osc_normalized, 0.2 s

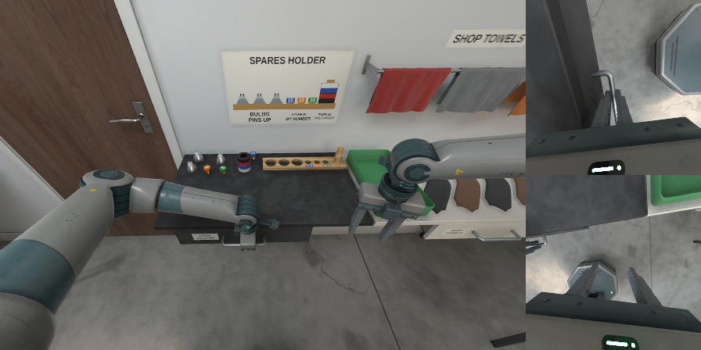R 450 -295 928, 0 1 -100, -27 -96 -1, 70. L 530 49 713, 13 1 -99, -99 -3 -13, 12. Base. Head 0 42. Camera 139 -1 1433, 74 0 -67, 0 -100 0

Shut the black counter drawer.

[0.000, 0.000, 0.000, 0.000, 0.000, 0.000, -0.10, 0.000, 0.000, 0.000, 0.000, 0.000, 0.000, 0.60, 0.000, 0.000, 0.000, 0.000, 0.000]
